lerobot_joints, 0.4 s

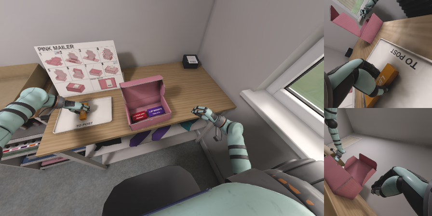R joints -10 13 24 107 136 -72 -67, 392 -295 891, 67 58 -47, 36 31 88, 0, tips 12 35 105, 18 43 106, 4 42 105. L joints 63 47 -58 40 141 -80 -81, 601 309 819, 18 0 -98, 0 100 0, 25, tips 13 -18 105, 17 -56 105, 4 -56 106. Torso joints 251. Base. Camera 128 -22 1368, 56 -19 -81, -28 -96 3
{"right_j1.pos": -9.7, "right_j2.pos": 13.5, "right_j3.pos": 24.4, "right_j4.pos": 106.8, "right_j5.pos": 135.7, "right_j6.pos": -72.5, "right_j7.pos": -66.7, "right_grip.pos": 0, "right_thumb_x.pos": 11.9, "right_thumb_y.pos": 35.1, "right_thumb_z.pos": 104.8, "right_index_x.pos": 17.7, "right_index_y.pos": 42.8, "right_index_z.pos": 105.6, "right_middle_x.pos": 3.8, "right_middle_y.pos": 41.8, "right_middle_z.pos": 105.3, "left_j1.pos": 62.8, "left_j2.pos": 47.1, "left_j3.pos": -58.5, "left_j4.pos": 40.4, "left_j5.pos": 141.4, "left_j6.pos": -79.7, "left_j7.pos": -80.7, "left_grip.pos": 31, "left_thumb_x.pos": 13.0, "left_thumb_y.pos": -18.5, "left_thumb_z.pos": 104.6, "left_index_x.pos": 17.2, "left_index_y.pos": -56.0, "left_index_z.pos": 105.3, "left_middle_x.pos": 3.6, "left_middle_y.pos": -56.0, "left_middle_z.pos": 105.7, "t1.pos": 251.1, "forward.pos": 0.0, "left.pos": 0.0, "turn_left.pos": 0.0}

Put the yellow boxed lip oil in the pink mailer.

{"right_j1.pos": -9.8, "right_j2.pos": 13.5, "right_j3.pos": 24.5, "right_j4.pos": 106.8, "right_j5.pos": 135.8, "right_j6.pos": -72.5, "right_j7.pos": -66.7, "right_grip.pos": 0, "right_thumb_x.pos": 12.9, "right_thumb_y.pos": 38.7, "right_thumb_z.pos": 103.8, "right_index_x.pos": 17.4, "right_index_y.pos": 44.9, "right_index_z.pos": 105.6, "right_middle_x.pos": 3.8, "right_middle_y.pos": 41.1, "right_middle_z.pos": 104.9, "left_j1.pos": 64.1, "left_j2.pos": 52.2, "left_j3.pos": -58.0, "left_j4.pos": 48.7, "left_j5.pos": 141.3, "left_j6.pos": -80.8, "left_j7.pos": -74.2, "left_grip.pos": 13, "left_thumb_x.pos": 13.6, "left_thumb_y.pos": -31.7, "left_thumb_z.pos": 101.4, "left_index_x.pos": 17.0, "left_index_y.pos": -49.0, "left_index_z.pos": 103.5, "left_middle_x.pos": 3.8, "left_middle_y.pos": -49.9, "left_middle_z.pos": 103.8, "t1.pos": 251.2, "forward.pos": -0.1, "left.pos": 0.0, "turn_left.pos": 0.0}
